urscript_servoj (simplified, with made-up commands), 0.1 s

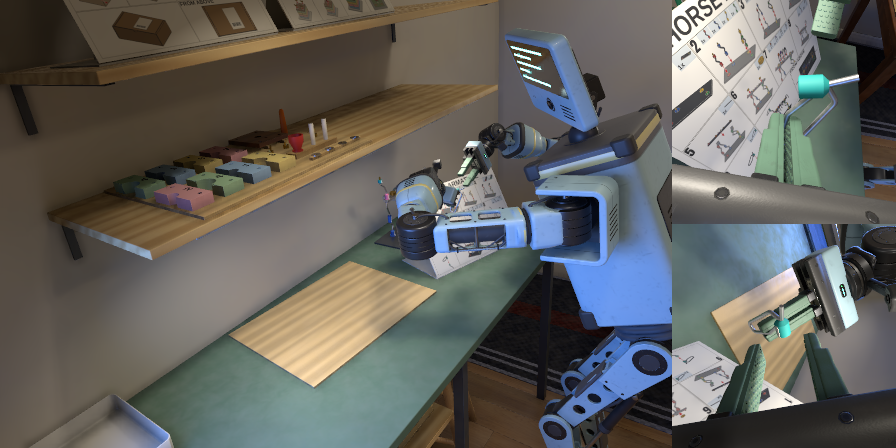R joints 85 52 -51 113 -66 57 -117, 470 -100 331, 8 89 -45, 18 43 89, 36. L joints 106 34 -83 103 108 -48 -30, 484 -25 268, 1 -78 -63, -100 2 -4, 3. Torso joints 444. Base. Camera -246 1371 916, 61 -69 -40, -78 -62 -12
right: servoj([1.4850, 0.9019, -0.8869, 1.9702, -1.1445, 0.9983, -2.0461])
right: rq_move(172)
left: servoj([1.8586, 0.5860, -1.4434, 1.7991, 1.8762, -0.8367, -0.5307])
left: rq_move(247)
set_torso([0.444])
set_base([0.000, 0.000, 0.0000])

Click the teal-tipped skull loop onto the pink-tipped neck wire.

right: servoj([1.4926, 0.8967, -0.9053, 1.9738, -1.1536, 0.9882, -2.0343])
left: servoj([1.8571, 0.5869, -1.4438, 1.7986, 1.8766, -0.8362, -0.5305])
left: rq_move(254)
set_base([0.000, 0.000, 0.0004])
